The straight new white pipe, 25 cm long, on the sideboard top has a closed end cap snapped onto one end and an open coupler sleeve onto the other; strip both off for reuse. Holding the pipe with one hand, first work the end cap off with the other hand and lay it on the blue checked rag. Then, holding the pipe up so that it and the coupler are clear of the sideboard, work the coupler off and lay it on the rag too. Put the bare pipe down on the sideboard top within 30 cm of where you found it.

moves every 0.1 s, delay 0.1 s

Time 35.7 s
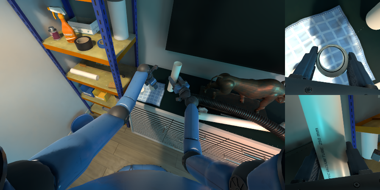C553 R551643401468501595405501468049e554649268 L518670401534590527560501420056e468618311

R502500499 L500519500
R502500499 L500511499500500500524
L500505499
hold
hold
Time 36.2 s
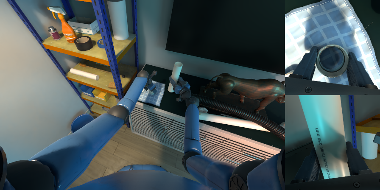C553 R552644401468501595405501468049e554649267 L518680401534590527560501420056e468618311

hold
hold
hold
hold
R500504499 L500494500
R500510499501500500500 L500488500
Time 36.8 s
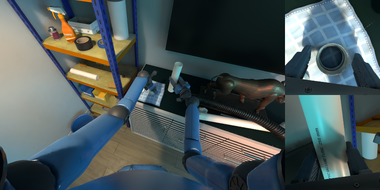C553 R552644401468501595405501468049e554649267 L518680401534590527560501420080e468618311

R500517499 L500479500
R500520498 L500470499
R500516498 L500466499
R500510499 L500468499
R500506500 L500476500
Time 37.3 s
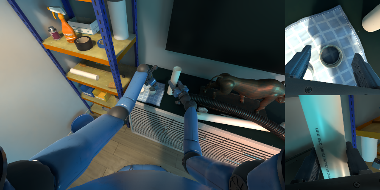C553 R552653400468500595405501468049e554649267 L518665401534590527560501420080e468618311

R500505500501500500500 L500486500
R500503500 L500494500
hold
L500499500
hold
hold
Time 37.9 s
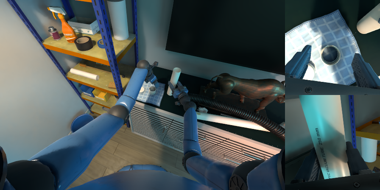C553 R552655401468499595405501468049e554649267 L518660401534590527560501420080e468617312

L500500500
R500500500500500500540
R500500500500500500540
R500500500500500500540
R500500500500500500540
R500500500500500500535
hold
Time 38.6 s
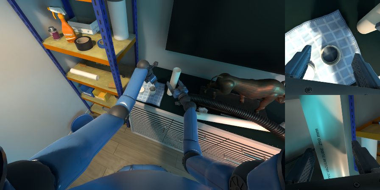C553 R552655401468500595405501468080e554649267 L518660401534590527560501420080e468617312

R500499499
hold
R500497498
R502492495
R505484487
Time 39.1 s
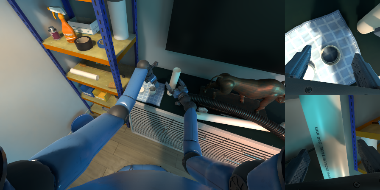C553 R552654400468500595405501468094e554649267 L518660401534590527560501420080e468617312

R507475477
R509471470
R511471468
R509476472
R506484481
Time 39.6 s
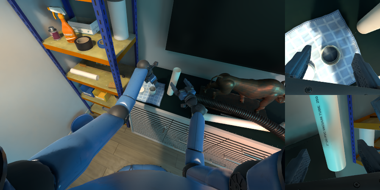C553 R557640386468500595405501468094e553651256 L518660401534590527560501420080e468617312

R503492491
R501498497
R500499500
R500499500
hold
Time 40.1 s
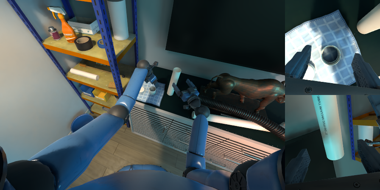C553 R558637382468500595405501468094e552652252 L518660401534590527560501420080e468617311

hold
hold
hold
hold
hold
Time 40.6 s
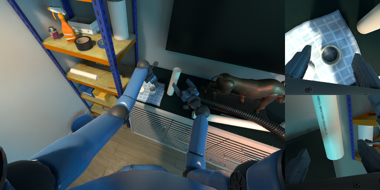C553 R558637382468500595405501468094e552652252 L518660401534590527560501420080e468617312

hold
hold
hold
hold
hold
